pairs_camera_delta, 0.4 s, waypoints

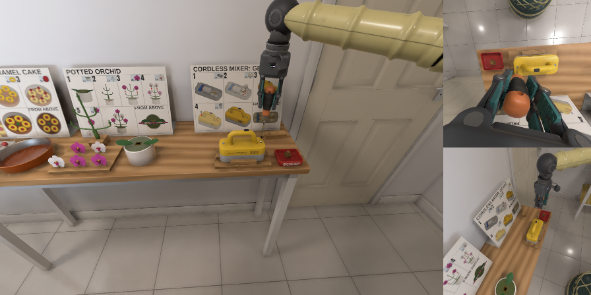R 154 -154 633, -1 78 62, -96 -19 23, 30. Camera 515, 0 -79 -61

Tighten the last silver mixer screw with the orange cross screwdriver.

position x=+1 y=+10 z=+9 rotation rx=+0.0 ry=-0.4 rz=-0.3 grip=-9
